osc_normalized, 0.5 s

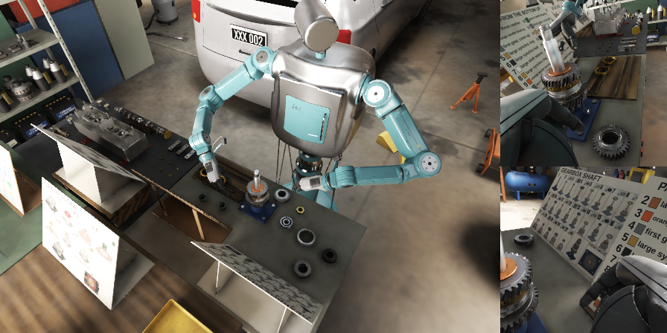R 504 -151 136, -25 45 -86, 87 48 0, 30, tips 15 16 124, 15 78 125, 6 43 75. L 333 122 132, -35 -30 -89, -64 77 0, 59, tips 15 5 125, 15 -94 127, 6 -44 74. Base. Camera 1075 396 1105, -54 -40 -74, -56 83 -4

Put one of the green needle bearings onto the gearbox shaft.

[0.083, -0.269, -0.366, -0.022, -0.014, -0.009, 0.37, 0.000, 0.000, 0.000, 0.000, 0.000, 0.000, 0.000, 0.000, 0.000, 0.000, 0.000, 0.000, 0.000, 0.000, 0.000, -0.24, 0.000, 0.000, 0.000, 0.000, 0.000, 0.000, 0.000, 0.000, 0.000, 0.000, 0.000, 0.000]
